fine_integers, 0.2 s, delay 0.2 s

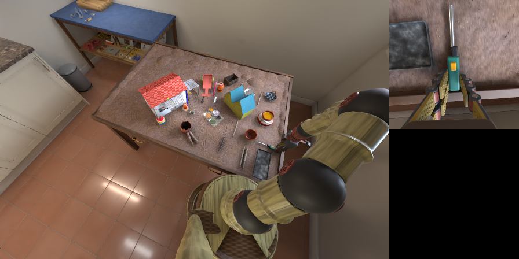R 413 -347 26, 0 0 -100, 94 -34 -1, 23. Base. Head 4 62. Camera 41 191 934, 46 4 -88, 7 -100 0
41332,-34703,2610,-25672,-18022,31,2326,0,0,0,745,10823

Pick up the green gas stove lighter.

41345,-34721,3806,-25685,-18019,21,1361,-1,-1,1,727,10799
